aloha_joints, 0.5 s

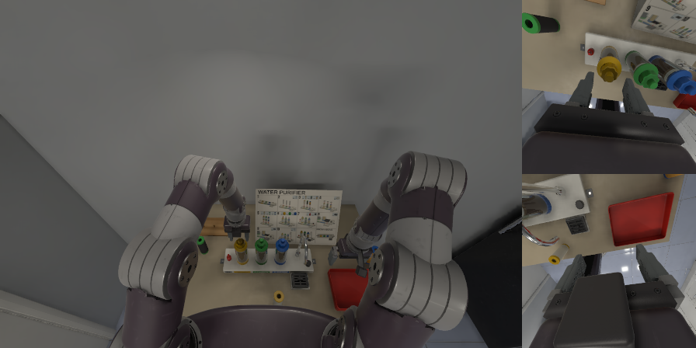R joints 23 26 29 117 0 8 -23, 330 -302 272, 0 0 -100, 0 -100 0, 94. L joints -14 40 26 94 0 20 -166, 436 92 245, -1 0 -100, 0 -100 0, 53. Torso joints 982. Base. Camera 25 0 1011, 71 1 -70, 1 -100 0
[-0.252, 0.694, 0.455, 1.638, 0.001, 0.357, -2.893, 0.56, 0.397, 0.456, 0.510, 2.041, -0.004, 0.135, -0.393, 1.00, 0.982, 0.000, 0.000, 0.000]

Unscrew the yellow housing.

[-0.254, 0.799, 0.483, 1.575, 0.000, 0.289, -2.891, 0.56, 0.397, 0.456, 0.510, 2.042, -0.003, 0.134, -0.394, 1.00, 0.982, 0.000, 0.000, 0.000]
